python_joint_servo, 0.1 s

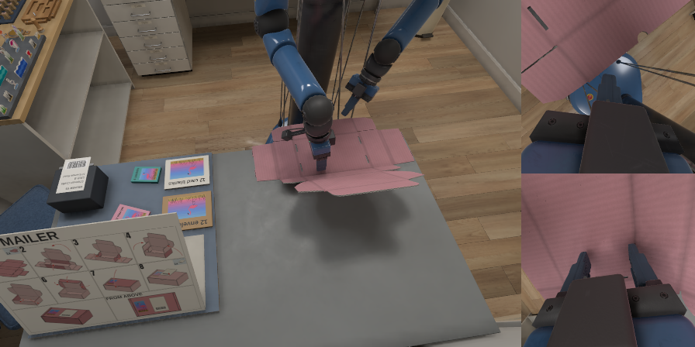R joints -13 -5 94 9 -86 -78, 391 -107 29, 0 17 -99, 100 0 0, 62. L joints -49 -36 107 9 -42 -2, 201 41 13, 24 -44 -87, -73 -67 14, 0. Torso joints 796. Base. Camera 848 -333 761, -50 4 -86, 13 99 -2
right.servo_j([-0.224, -0.094, 1.634, 0.165, -1.505, -1.353])
right.gripper.move(0.062)
left.servo_j([-0.854, -0.633, 1.873, 0.162, -0.739, -0.034])
left.gripper.move(0.000)
torso.move(0.796)
base.move(0.000, 0.000, 0.000)

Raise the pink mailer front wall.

right.servo_j([-0.226, -0.087, 1.586, 0.171, -1.460, -1.359])
left.servo_j([-0.927, -0.566, 1.752, 0.120, -0.676, 0.010])
